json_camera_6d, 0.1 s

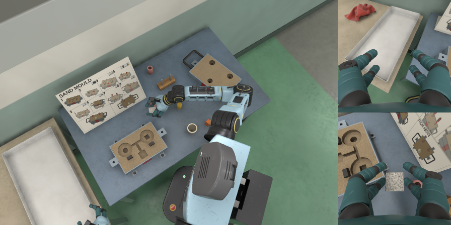R -101 -14 1423, -66 35 66, -16 -93 33, 32, tips 19 -24 131, 19 24 131, -19 26 131, -19 -26 131. L -353 457 1153, -68 -17 71, 52 -80 30, 65, tips 19 41 131, 19 -41 131, -19 -41 131, -19 40 131. Base. Camera 2324, 0 -35 -94
{"right": {"position": [-0.101, -0.014, 1.423], "rotation": [-0.732, -0.111, -0.673, -0.163, -0.929, 0.331], "gripper": 0.032, "thumb": [0.019, -0.024, 0.131], "index": [0.019, 0.024, 0.131], "middle": [-0.019, 0.026, 0.131], "ring": [-0.019, -0.026, 0.131]}, "left": {"position": [-0.353, 0.457, 1.153], "rotation": [-0.518, -0.577, -0.632, 0.521, -0.798, 0.302], "gripper": 0.065, "thumb": [0.019, 0.041, 0.131], "index": [0.019, -0.041, 0.131], "middle": [-0.019, -0.041, 0.131], "ring": [-0.019, 0.040, 0.131]}, "base": [0.000, 0.000, 0.000]}

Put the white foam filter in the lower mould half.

{"right": {"position": [-0.118, 0.060, 1.406], "rotation": [-0.710, -0.029, -0.704, -0.291, -0.898, 0.329], "gripper": 0.032, "thumb": [0.019, -0.024, 0.131], "index": [0.019, 0.024, 0.131], "middle": [-0.019, 0.012, 0.127], "ring": [-0.019, -0.013, 0.128]}, "left": {"position": [-0.353, 0.457, 1.153], "rotation": [-0.518, -0.576, -0.632, 0.521, -0.798, 0.301], "gripper": 0.066, "thumb": [0.019, 0.041, 0.131], "index": [0.019, -0.041, 0.131], "middle": [-0.019, -0.041, 0.132], "ring": [-0.019, 0.040, 0.131]}, "base": [0.000, 0.000, 0.000]}
